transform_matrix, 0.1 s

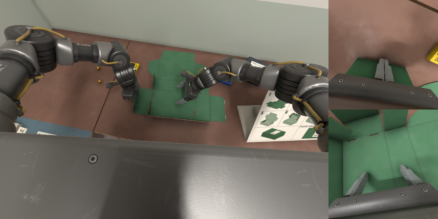R 522 -48 18, 2 57 -82, 100 -4 0, 90. L 483 187 27, 0 0 -100, 100 -5 0, 0. Base. Camera 105 3 742, 41 3 -91, 6 -100 0
right matrix: 0.032 0.999 0.023 0.522 0.822 -0.039 0.568 -0.048 0.568 0.001 -0.823 0.018; gripper: 0.090
left matrix: 0.054 0.999 0.005 0.483 0.999 -0.054 0.000 0.187 0.000 0.005 -1.000 0.027; gripper: 0.000
base: 0.000 0.000 0.000

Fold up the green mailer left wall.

right matrix: 0.032 0.999 0.022 0.521 0.830 -0.039 0.557 -0.048 0.558 0.001 -0.830 0.004
left matrix: 0.055 0.999 0.004 0.485 0.999 -0.055 -0.001 0.191 -0.001 0.004 -1.000 0.010; gripper: 0.005
